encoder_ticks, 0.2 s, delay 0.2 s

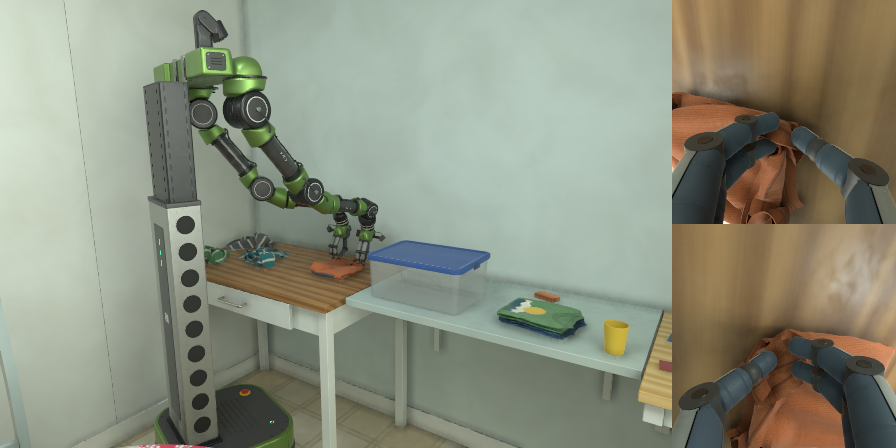R joints -10 34 44 17 -60 151, 630 -96 822, -30 -8 -95, -77 -57 29, 11, tips 0 -15 146, 12 13 146, -12 13 146. L joints -18 30 51 -13 -64 -143, 599 50 820, -32 -8 -94, 91 25 -33, 11, tips 0 15 146, 12 -12 147, -12 -13 147. Torso joints 713. Base. Camera -574 -1734 1400, 54 82 -20, 83 -55 -2
1930,2433,2552,2240,1369,3766,11,0,-15,146,12,13,146,-12,13,146,1844,2386,2631,1905,1320,421,11,0,15,146,12,-12,147,-12,-13,147,713,0,0,2048

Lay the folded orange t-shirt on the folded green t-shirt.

1928,2413,2585,2242,1389,3765,17,0,-18,145,12,16,146,-12,17,146,1840,2364,2665,1882,1341,431,18,0,18,145,12,-17,147,-12,-16,147,713,0,0,2048
